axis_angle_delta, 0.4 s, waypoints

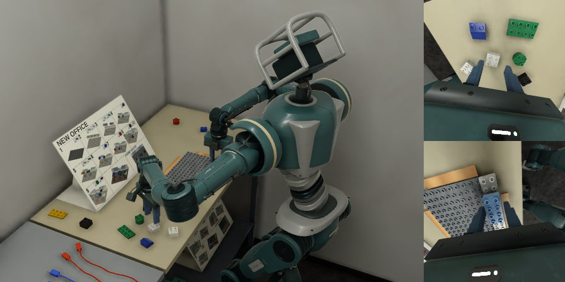R 378 7 47, 0 0 -100, -94 -33 0, 41. L 295 429 64, 0 0 -100, 99 -12 0, 46. Base. Camera -675 1156 1103, 59 -62 -52, -72 -69 1

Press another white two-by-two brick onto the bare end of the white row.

right position: -0.1 0.0 2.2
left position: 0.0 0.0 0.0
base: 0.0 0.0 0.0
